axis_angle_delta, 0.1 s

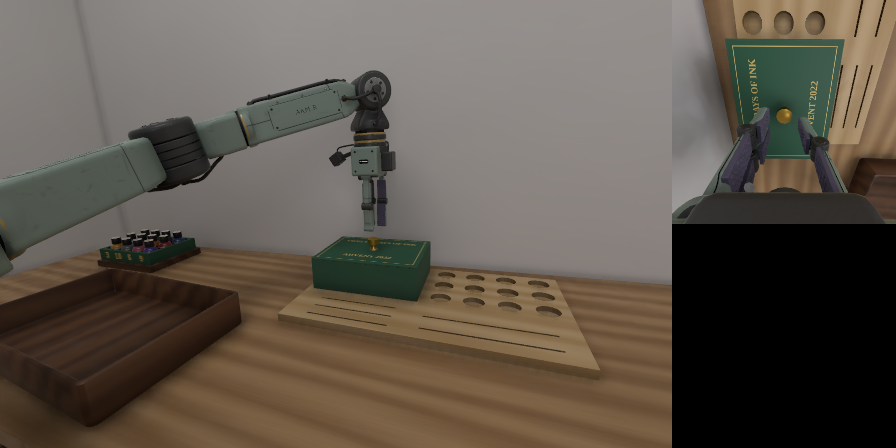R 820 -246 144, 0 0 -100, -100 2 0, 36. Base. Camera 184 -436 293, 90 38 -23, 38 -92 -6

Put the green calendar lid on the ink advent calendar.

position: 0.0 -0.1 -1.4
base: 0.0 0.0 0.0
